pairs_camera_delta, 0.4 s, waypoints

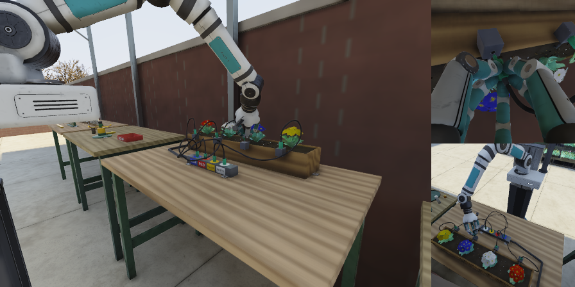R 132 -48 913, 0 62 79, -2 -79 62, 12, tips 0 -15 144, 12 -4 148, 8 10 145, -8 11 145, -13 -4 148. Base. Camera 1119, -3 -97 -22

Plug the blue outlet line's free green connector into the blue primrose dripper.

position x=+2 y=+9 z=+8 grip=-12 thumb thumb_x=+0 thumb_y=+12 thumb_z=-7 index index_x=-26 index_y=+9 index_z=-19 middle middle_x=-13 middle_y=-18 middle_z=-14 ring ring_x=+14 ring_y=-17 ring_z=-15 little little_x=+27 little_y=+8 little_z=-19
